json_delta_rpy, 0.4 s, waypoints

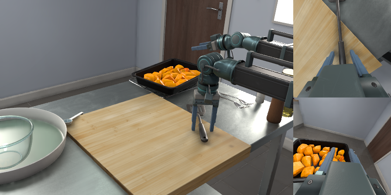R 577 -767 190, 66 -67 -35, -67 -73 15, 46. L 567 -293 36, 0 0 -100, -100 -6 1, 52. Camera 686 668 599, 8 -90 -43, -99 -10 3

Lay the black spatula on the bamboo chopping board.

{"right": {"position": {"x": -0.1, "y": 0.1, "z": 0.9}}, "left": {"position": {"x": -0.5, "y": -0.2, "z": 1.4}, "grip": 0.15}}
